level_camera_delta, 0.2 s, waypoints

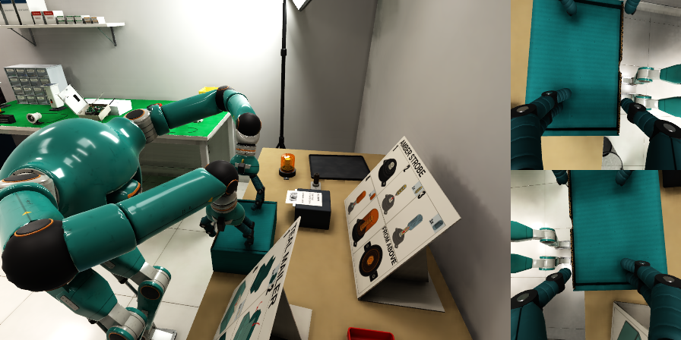R -79 509 588, -2 93 35, 98 8 -16, 74, tips 0 -44 146, 12 43 147, -12 51 147. L -55 509 735, -13 94 -33, -98 -8 15, 76, tips 0 44 146, 12 -42 146, -12 -56 147. Base. Camera 615, -1 48 88, 100 2 0

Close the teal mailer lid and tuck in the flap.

R488499506498500484499t500500500i500500500m500497500 L485499504498500486501t500500500i500500500m500504499 B500500500
